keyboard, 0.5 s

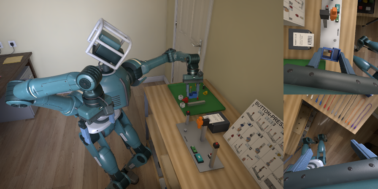R -166 480 501, 0 100 0, -57 0 -82, 110. L 282 656 965, 1 94 -34, -100 0 -2, 47. Base. Camera 916, -2 56 83, 100 4 0

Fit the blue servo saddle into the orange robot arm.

L> d6 f18 s116 q8 x9
